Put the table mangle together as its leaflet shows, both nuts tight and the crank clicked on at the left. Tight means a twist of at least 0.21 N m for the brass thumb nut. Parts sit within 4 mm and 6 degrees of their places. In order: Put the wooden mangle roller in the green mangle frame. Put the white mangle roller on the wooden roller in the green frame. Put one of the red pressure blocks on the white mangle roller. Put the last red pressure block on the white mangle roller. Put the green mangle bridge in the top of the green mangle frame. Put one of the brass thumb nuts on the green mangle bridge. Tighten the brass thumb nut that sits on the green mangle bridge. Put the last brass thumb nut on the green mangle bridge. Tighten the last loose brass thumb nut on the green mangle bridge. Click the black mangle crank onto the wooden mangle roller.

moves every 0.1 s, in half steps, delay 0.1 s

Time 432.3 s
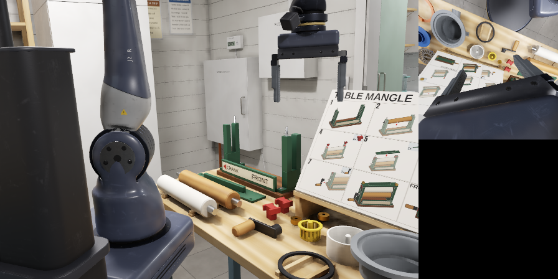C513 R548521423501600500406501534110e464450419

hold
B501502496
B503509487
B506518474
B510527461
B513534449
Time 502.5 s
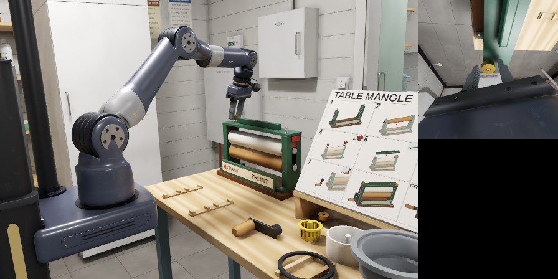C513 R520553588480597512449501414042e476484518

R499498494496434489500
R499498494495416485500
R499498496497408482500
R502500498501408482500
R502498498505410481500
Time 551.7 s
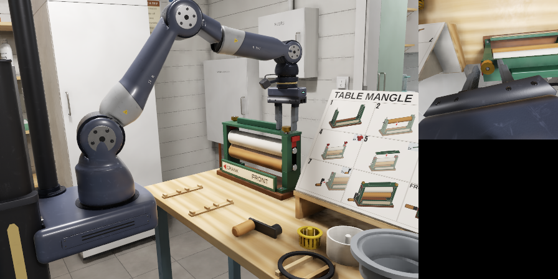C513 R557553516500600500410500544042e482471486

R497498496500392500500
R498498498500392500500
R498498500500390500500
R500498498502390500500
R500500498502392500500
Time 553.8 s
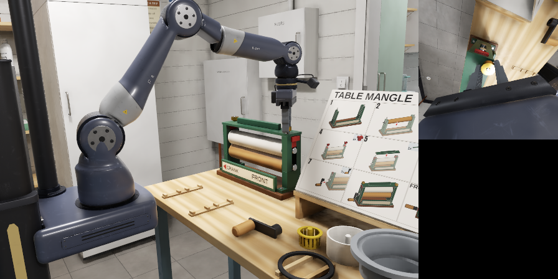C513 R557554516501600500437500422028e481471486

R498498500500620500500
R498498500500620500500
R498498500500620500500
R498498500500618500500
R498498500500616500500
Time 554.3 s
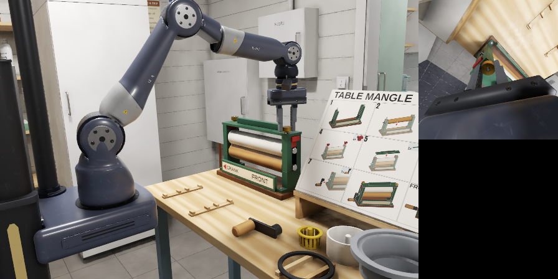C513 R557554516500600500401500512028e482471486

R498498500500618500500
R498498500500618500500
R498498500500618500500
R498498500500618498500
R498498500500618498500
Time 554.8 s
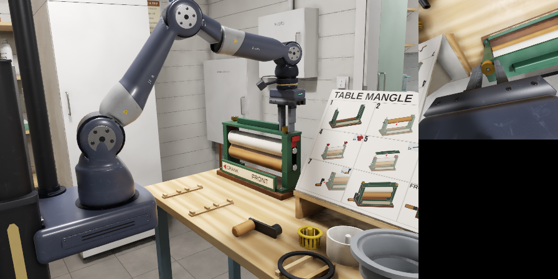C513 R557554516501600500477500597028e482471486

R498498500500618500500
R498498500500618500500
R498498500500618500500
R498498500500618500500
R498498500500618500500
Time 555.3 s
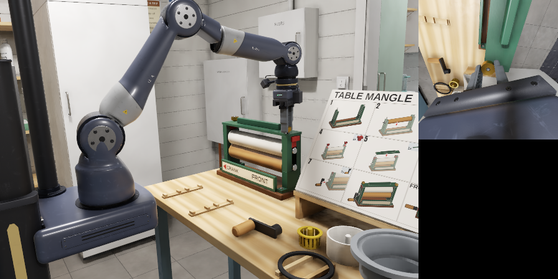C513 R557554516501600500577500563028e482471486

R498498500500618500500
R498498502500618500500
R498498502500618500500
R498498502500618500500
R498498502500616500500
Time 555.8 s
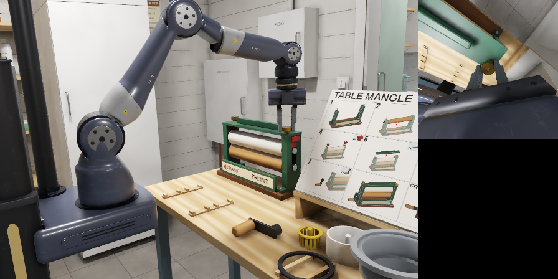C513 R557554516500600500591500458028e482471486

R498498502500610498500
R498498502502568498500
hold
R498498500500504500500
hold
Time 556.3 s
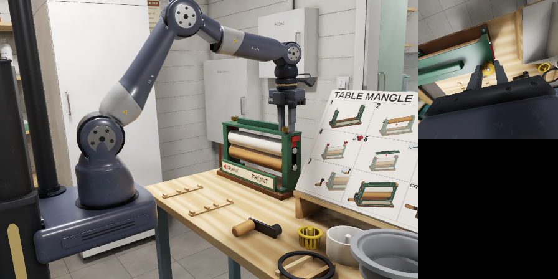C513 R557554516501600500557499418028e481471486

hold
R498498500500492500515
R498498502500480500509
R498498500500442500500
R500500498500404500500
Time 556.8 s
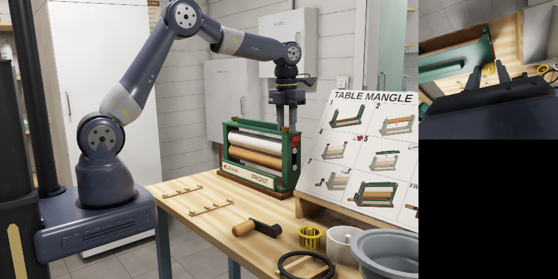C513 R557554516501600500566499425037e482471486

R500500498502384500500
R500500498502382500500
R498498498500384500500
R498498498500382500500
R498498498500382500500
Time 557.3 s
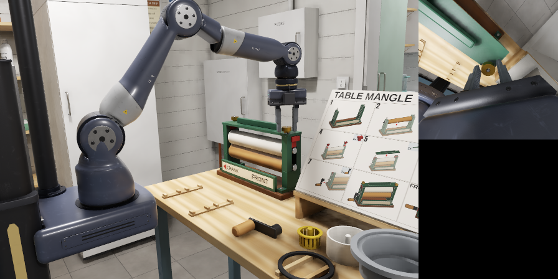C513 R557554516501600500594499533037e482471486

R500498498500382500500
R498498498500380500500
R498500498500382500500
R498500498500384500500
R500500498500382500500
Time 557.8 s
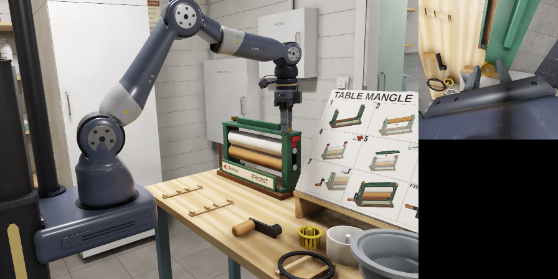C513 R557554516501600500523500597037e481471486

R500498498500382500500
R498498498500382500500
R498498498500382500500
R498498498500382500500
R500498498500382500500
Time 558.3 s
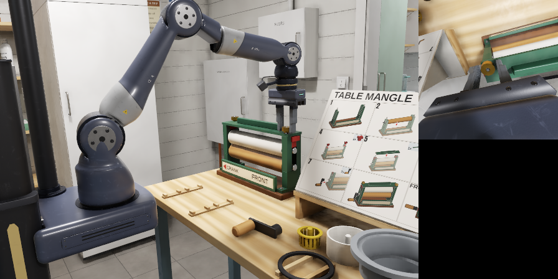C513 R557554516501600500423500564037e481471486

R500500498500384500500
R498500500500382500500
R498498500500382500500
R498498498500382500500
R500498498500384500500
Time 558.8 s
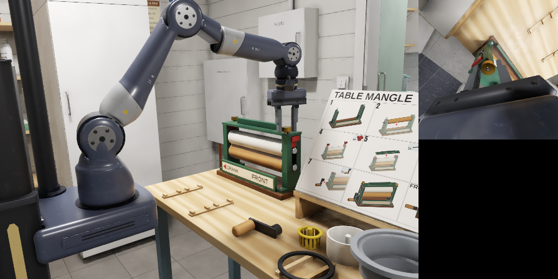C513 R557554516501600500409500459037e482471486

R500498498500384500500
R498500498500382500500
R498500498502382500500
R498498498502392500484
R500498498500438500500
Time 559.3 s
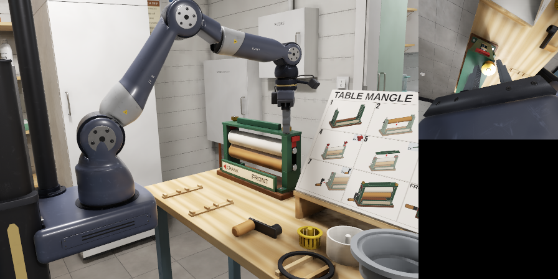C513 R557554516500600500504500400032e482471486

R500498498500494500500
R498498500500554500500
R498498500500596498500
R498498500500614500493
R498498500500618500504
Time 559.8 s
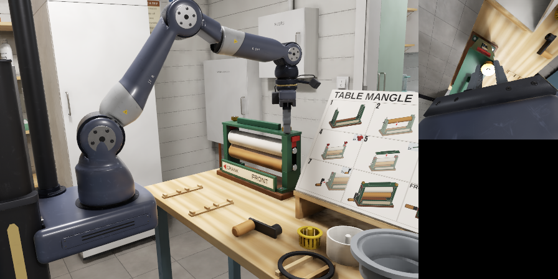C513 R557554516501600500464500407027e482471486

R498498500500618500500
R498498500500618500500
R498498500500616500500
R498498500500616500500
R498498500500618500500
